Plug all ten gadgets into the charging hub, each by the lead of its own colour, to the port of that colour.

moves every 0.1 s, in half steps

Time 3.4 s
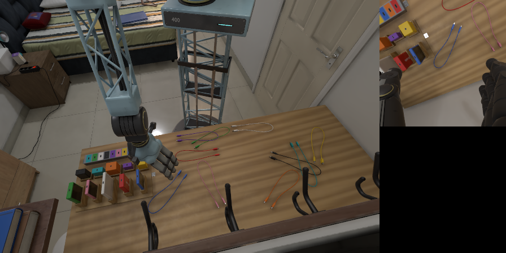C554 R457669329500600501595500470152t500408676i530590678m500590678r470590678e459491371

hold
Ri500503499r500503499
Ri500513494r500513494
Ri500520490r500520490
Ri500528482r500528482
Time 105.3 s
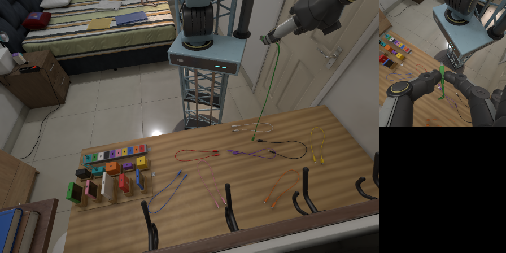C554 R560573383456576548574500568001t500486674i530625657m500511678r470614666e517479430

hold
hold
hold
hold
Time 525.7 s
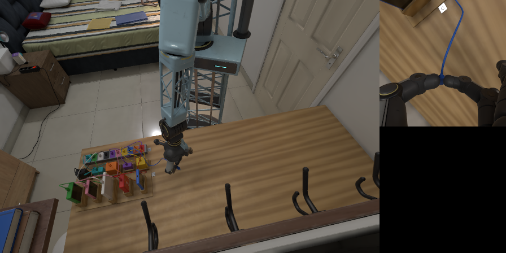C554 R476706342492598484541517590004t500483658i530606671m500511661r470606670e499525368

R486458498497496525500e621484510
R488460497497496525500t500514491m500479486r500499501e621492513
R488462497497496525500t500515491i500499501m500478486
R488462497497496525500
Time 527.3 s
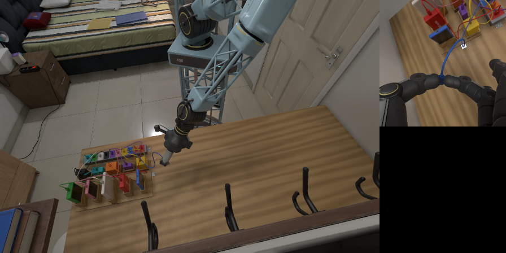C554 R466683340453585475522539589004t500483659i530595676m500511661r470595676e557527380

R471452495492498532500t500520486m500470477
R467454493492500532500m500469476
R454462490492500532500t500521485m500468475
R443470488493500533500
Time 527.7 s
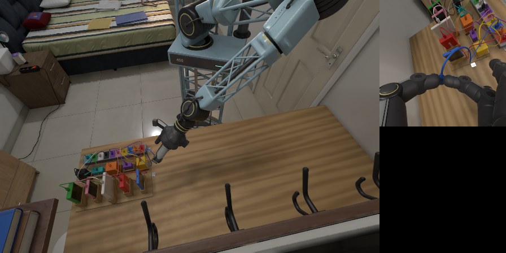C554 R457674339436571471512547587004t500483659i530595676m500511661r470595676e580543385

R439486487501500534500
R432512484519500534500
R429538484533498533500
R433554486540498532500
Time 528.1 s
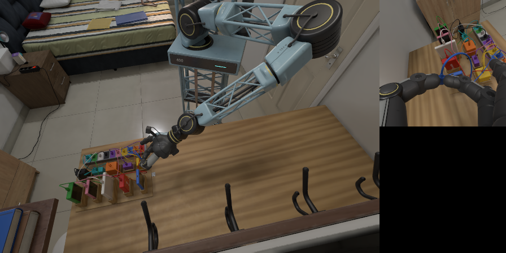C554 R443677335421558480501534594004t500483659i530595676m500511661r470595676e588568380

R445560487544496531500
R449562489546494530500
R453566491541492527500
R459564493531490524500e494628492
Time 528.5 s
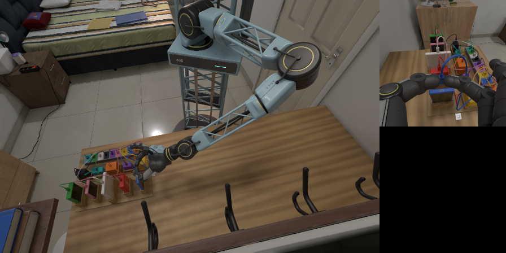C554 R432690333410544492492503600004t500483659i530595676m500511661r470595676e584592373

R474556495521492517500e498608501
R486546498510496510500
R494532499t500520485i500499500m500470477r500499500
Rt500517488i500496502m500474482r500496501
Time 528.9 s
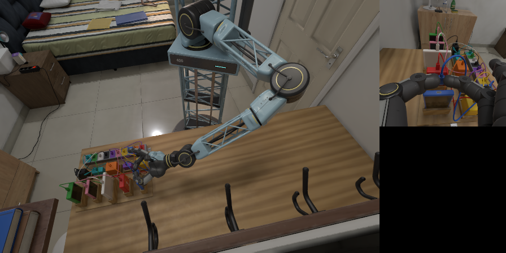C554 R429699333408538493490495599004t500483659i530594676m500511661r470594676e584609373

Rt500514490i500493503m500479486r500493503
Rt500511493i500495502m500484491r500495502
Ri500499500r500499501
Ri500503499m500484490r500503499
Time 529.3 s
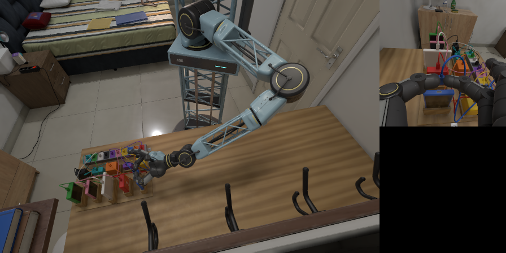C554 R429699333408538492490495599004t500483659i530590678m500511661r470590678e584610373

hold
Ri500503499r500503499
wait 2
Re494492495
hold
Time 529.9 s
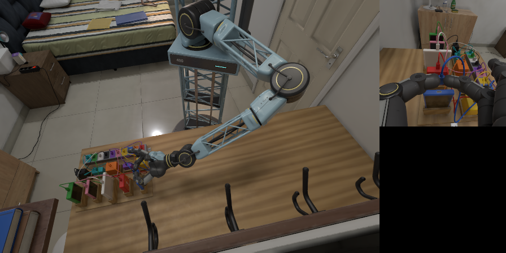C554 R429699333408538492490495599004t500483659i530593677m500511661r470593677e583609373

Re490480490
hold
Re490478490
R500508500498494497500i500501499r500501499
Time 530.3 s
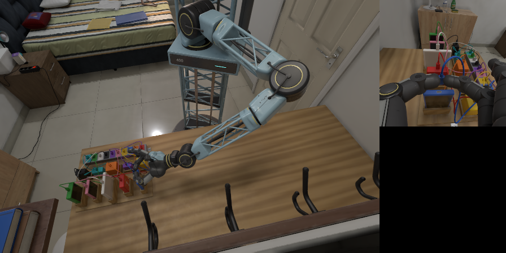C554 R429699333408538492490495599004t500483659i530593677m500511661r470593677e581605371

R501520502492484493500
R501526504491480492500t500512492m500482489
R502522503494488495500
R500520500t500514491m500479487
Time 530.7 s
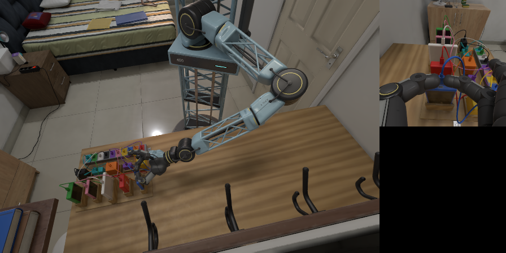C554 R429703333411542481479501598004t500483659i530594676m500511661r470594676e587619378

R499514498t500513491i500499501m500480487r500499501
R501510502t500511493m500484490
R501506502
R500506500t500512492i500501500m500482489
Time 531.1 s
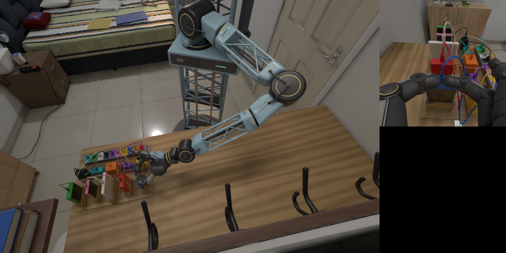C554 R429706333411542481479501598004t500483659i530593677m500511661r470594677e587621379

Rt500514491m500479486r500501499
R500506500t500516490m500476484
Rt500517488m500474481
Rt500519486m500471478
Rt500521485m500468475
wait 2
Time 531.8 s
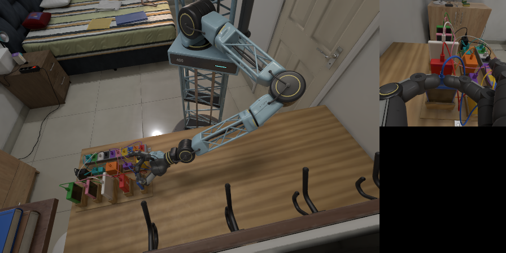C554 R429706333411542481479501598004t500483659i530595677m500511661r470595676e587622379

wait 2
R500500500
R500498500
hold
R500500500t500520485i500499500m500470477r500499501
R501504502t500517488i500497501m500475482r500496502
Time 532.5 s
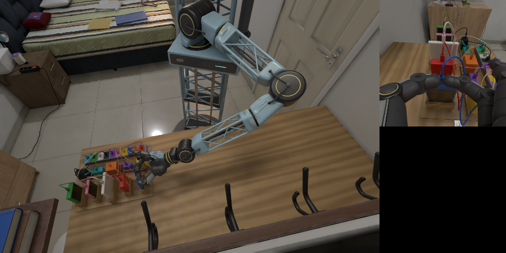C554 R429705333411542481479501598004t500483659i530595677m500511661r470595676e587621378

R500508500t500514491i500495502m500479487r500493503
Rt500513492m500481488r500496501
R500506500t500515490i500499500m500478485r500500499
Rt500517488i500502499m500475482r500503499
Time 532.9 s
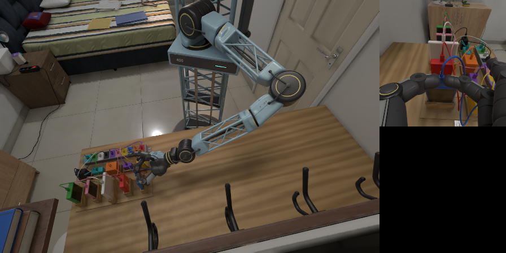C554 R429706333411542481479501598004t500483659i530590678m500511661r470589678e587622379

Rt500518487m500472480r500504499
Rt500521484i500503499m500468475r500503499
Rt500521485
hold
Rr500501500
hold
R500502500
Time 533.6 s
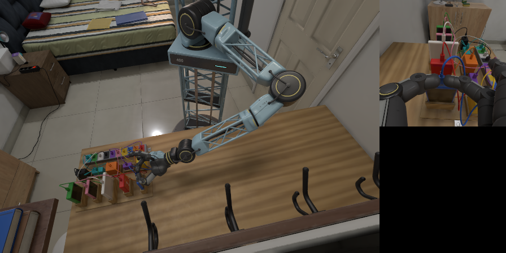C554 R430706333411542481479501598004t500483659i530594677m500511661r470594677e588622379

R500500500
R500504500
R498506501
R500510500
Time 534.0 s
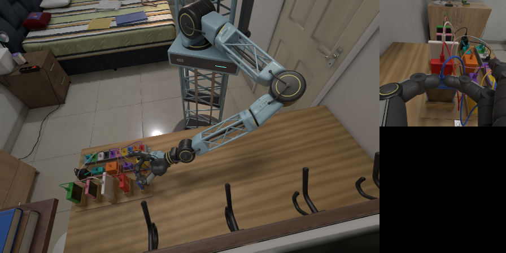C554 R429706333411542481479501598004t500483659i530594677m500511661r470594677e588622379

R500512500
R500512500
hold
R500510500
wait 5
R500512500
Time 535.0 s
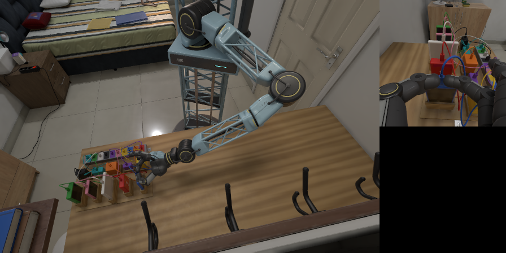C554 R429706333411541481479501598004t500483659i530594677m500511661r470594677e588622379

R499500498500500500500
hold
hold
hold
hold
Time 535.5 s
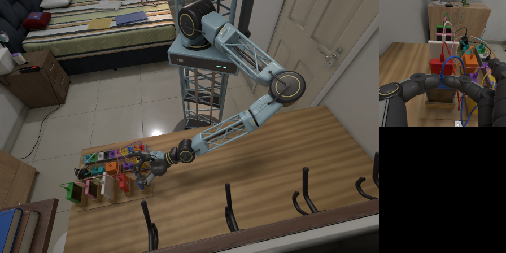C554 R429706333411541481479501598004t500483659i530594677m500511661r470594677e587622379

Rm500469476
Rt500518487i500496501m500473481r500496501
Rt500515490i500493503m500478485r500493503
Rt500511492i500494502m500483489r500494502
Rt500511493i500499500m500484490r500498501e498496497
Ri500503499r500503499
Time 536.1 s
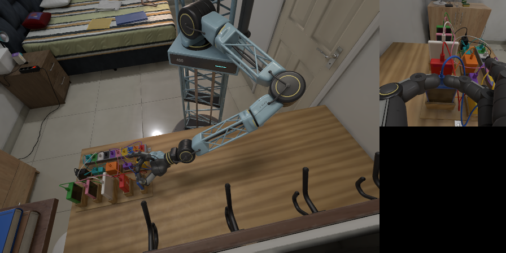C554 R429706333411541481479501598004t500483659i530588679m500511661r470588679e587622379

Ri500505498e496492495
Ri500504498r500504498
Re496494495
Re495492494
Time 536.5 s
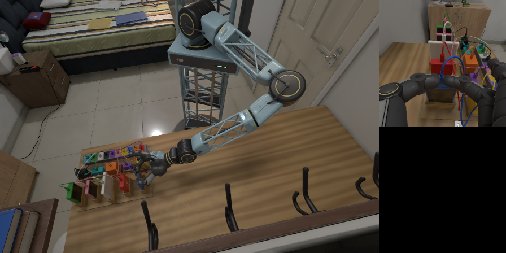C554 R429706333411541481480501598004t500483659i530592677m500511661r470592677e587620378

Rt500512492i500502499m500483489r500502499e494488492
Rt500514491m500479487e494488492
Rt500516489m500477484e491482489
Rt500517487m500474481e488472484
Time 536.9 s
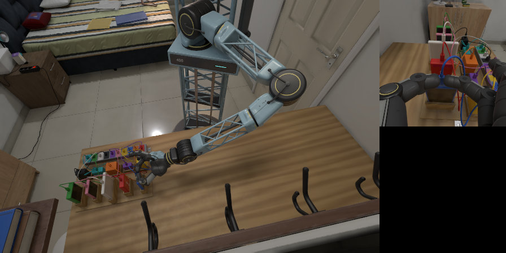C554 R429706333411541481480501598004t500483659i530594676m500511661r470594676e585617376

Rt500519486m500471478e481466479
Rt500516489i500498501m500476483r500498501e476460476
Rt500513491i500496502m500480487r500496502e475452474
Rt500511493i500497502m500484490r500497501
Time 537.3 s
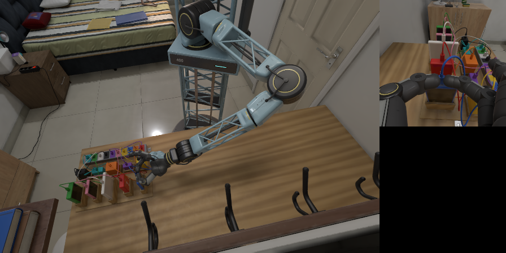C554 R429706333411541481479501598004t500483659i530592677m500511661r470593677e581608371

Rt500512492i500500501m500483489r500499500e492490493
Rt500511493i500502499m500484490r500502499
Ri500502499r500503499
Rt500512492i500502499m500483489
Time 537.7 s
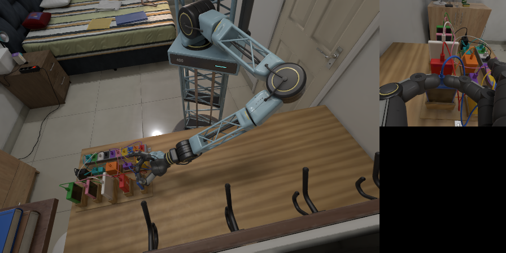C554 R429706333411541481480501598004t500483659i530593677m500511661r470593677e580607370

R502502499t500514491m500479487r500502499
R503506498t500516489m500477484
R505512496499500498500t500517487m500474481
R504516495t500519486m500471478
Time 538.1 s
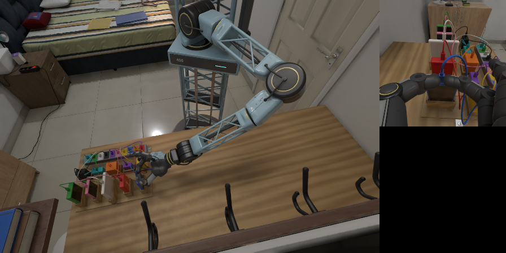C554 R430707333411542481480502598004t500483659i530594677m500511661r470594676e580607370

R500514497t500521485m500468476
hold
R499504498
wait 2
Rt500511493m500482490
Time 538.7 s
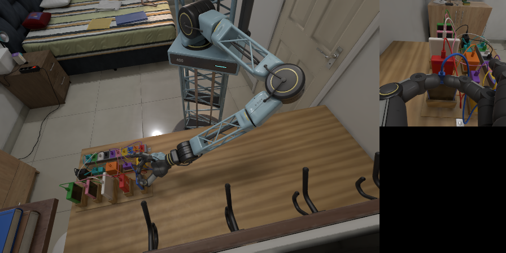C554 R430709332411542481480502598004t500483659i530594677m500511661r470594676e579607369

Rt500500501m500499500
Rt500499500m500501500
hold
Rt500498500m500502500
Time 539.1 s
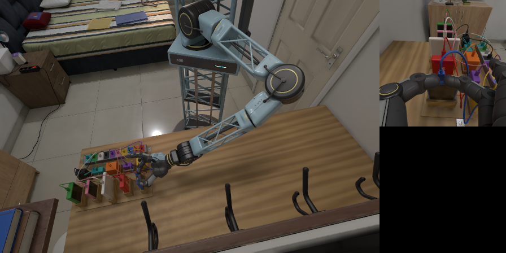C554 R430709332411542481480502598006t500483659i530594677m500512661r470594676e579607369

Rt500498500m500502500
Rt500495500i500504498m500505500r500504498
Rt500494499i500516491m500508499r500515492
Rt500496499i500520489r500517491
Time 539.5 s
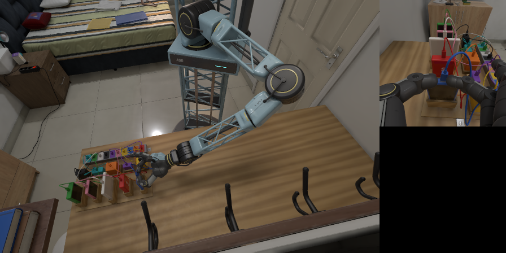C554 R430709332411542481480502598016t500478659i530602672m500518661r470602672e579608369

Rt500499499i500520488m500504499r500521487
Ri500516489r500517488
Ri500511491r500512491
Rr500507494
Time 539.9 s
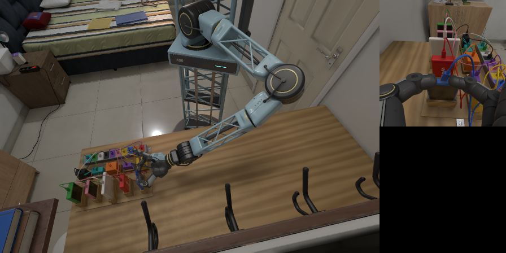C554 R430709332411542481480502598019t500478658i530622660m500520660r470622659e579608369

Ri500503497r500504497
R498500501i500504496
R493498501
R487496500
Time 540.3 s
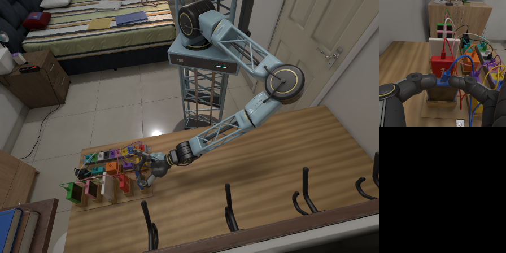C554 R429709332411542481480502598019t500478658i530621660m500520660r470625657e579608369

R483496498
R486498498
hold
hold
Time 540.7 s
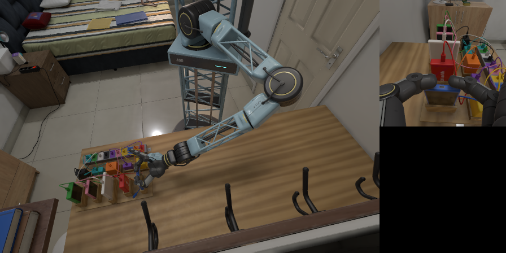C554 R427708332411542481480502598019t500478658i530621660m500520660r470625657e579610369

hold
hold
hold
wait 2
R501482507
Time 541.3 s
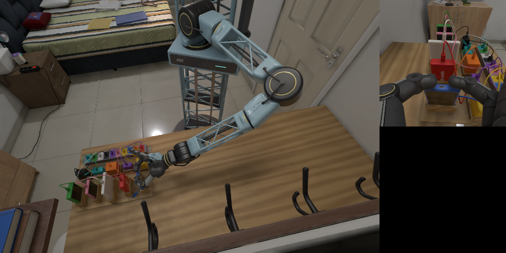C554 R427708332411542481480502598019t500478658i530621660m500520660r470625657e579610369

R500466513500502497500e498456494
R501470512501510494500e467410470
R496484508500516490500e435390455
R495492506501518489500e419386454
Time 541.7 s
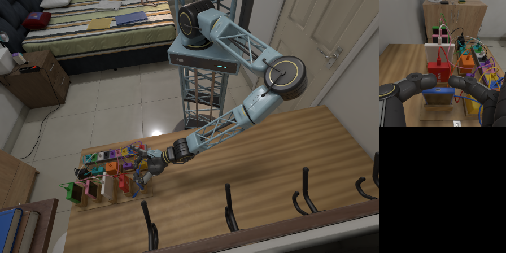C554 R427703334412546486486502599019t500478658i530621660m500520660r470625657e573596365

R496490508503518488500e410384459
R497490510502522486500e396384464
R497490510499528483500e380384469
R497490510500532480500e377392479
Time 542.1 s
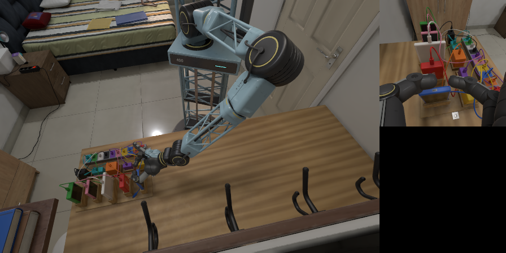C554 R427701337416554501502502600019t500478658i530621660m500520660r470625657e552572357

R496490511499536476500e376402487
R495492514496542472500e368410493
R494492515494546472500e370424499
R492494516491546472500e382438505
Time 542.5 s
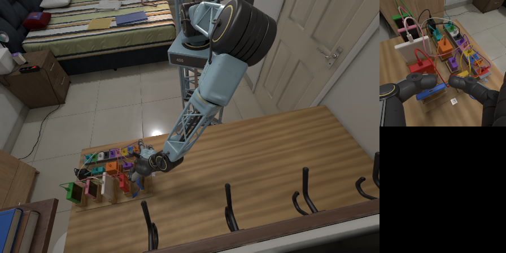C554 R426700340431569522532502595019t500478658i530621660m500520660r470625657e527553355

R494498515488546471500e382446511
R494502515486546473500e375450515
R492504516484548472500
R491508517480550475500
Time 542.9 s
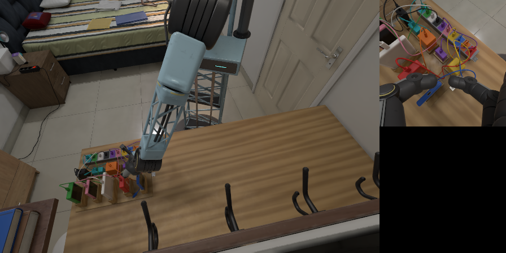C554 R426700344456583534563501578019t500478658i530621660m500520660r470625657e502543358

R491512515477550477500
R494516512476550478500
R494518512474552480500
R494520512471552482500
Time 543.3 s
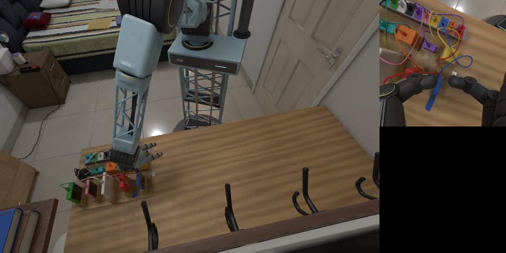C554 R426703346482593530587501549019t500478658i530621660m500520660r470625657e478537365

R495522514469550486500
R495524514469550489500e415486543
R497526512468550492500
R497526510472546494500
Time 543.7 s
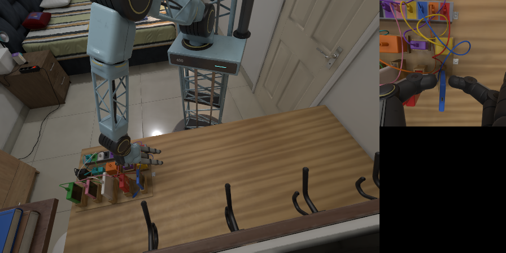C554 R425708348497599512599501513019t500478658i530621660m500520660r470625657e460533373

R499526511476538496500
R499532508484524499500
R501534504493510501500
R502526503
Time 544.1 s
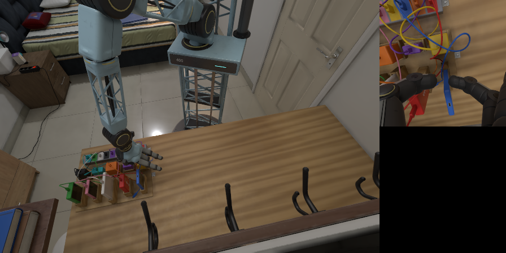C554 R425715349500600501600500494019t500478658i530621660m500520660r470625657e451536377

hold
hold
hold
R500530500
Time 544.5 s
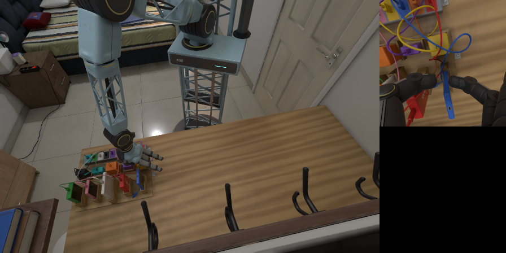C554 R425716349500600501600500494019t500478658i530621660m500520660r470625657e450536377

R500558500
R500564500
R500552500
R501536502
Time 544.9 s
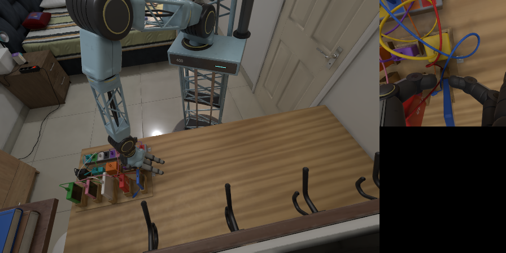C554 R425728350500600501600500494019t500478658i530621660m500520660r470625657e446547373

R499522498
hold
R501502502
hold
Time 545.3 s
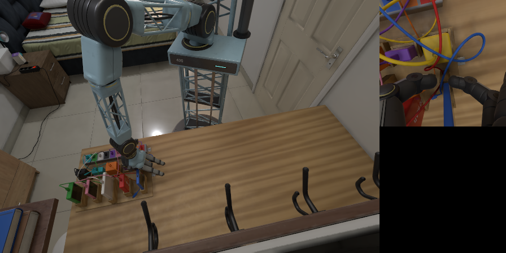C554 R425731349500600501600500494019t500478658i530621660m500520660r470625657e445550373

hold
R499496496t500502500i500504497m500498500
R498492491499500498500t500505500m500495500
R499492493m500495500
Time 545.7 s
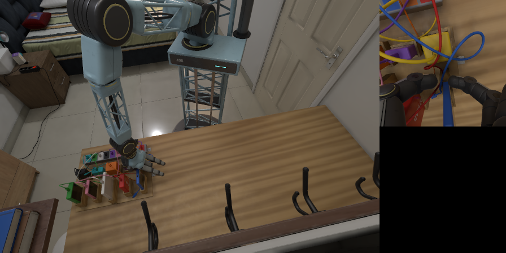C554 R425730348500600500600500494016t500479658i530623658m500518660r470625657e445549373

Rt500504500m500495500
Rt500504500m500495500
Rm500495500
Rt500504500m500495500
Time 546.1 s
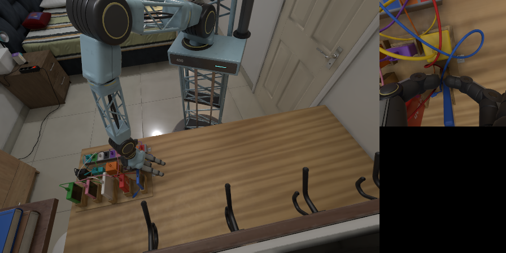C554 R425730348501600500600500494005t500484658i530625657m500512660r470625657e445549373

Rt500504500m500495500
Rt500504500m500496500
Rt500504500m500495500
Rt500505499m500494499
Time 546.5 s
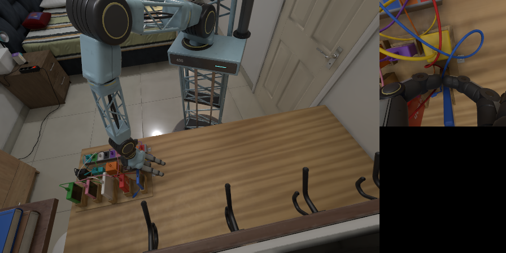C554 R425730348501600500600499494000t500487659i530625657m500509661r470625657e445549373

Rt500505499m500494499
Rt500505497i500499501m500492495
Rt500513491i500495505m500480486r500496503
Rt500520485i500493506m500469475r500493506
